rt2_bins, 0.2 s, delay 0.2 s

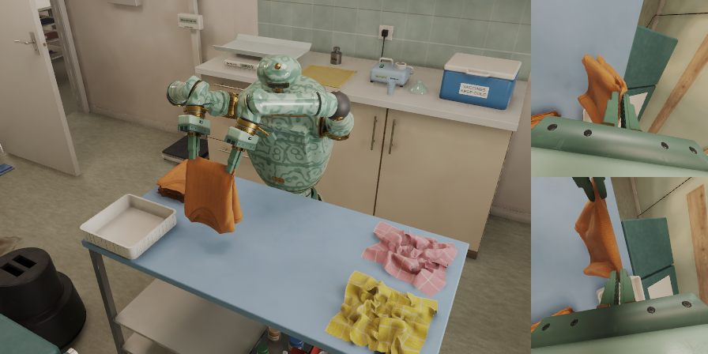R 687 -44 300, 53 23 -82, 85 -6 53, 5. L 696 95 293, 51 -16 -84, 85 -6 53, 7. Base. Camera 1718 733 1001, -76 -39 -52, -45 90 -2

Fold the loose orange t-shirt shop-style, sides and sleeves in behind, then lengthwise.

0 128 128 128 128 128 128 255 128 128 128 128 128 128 239 107 90 131
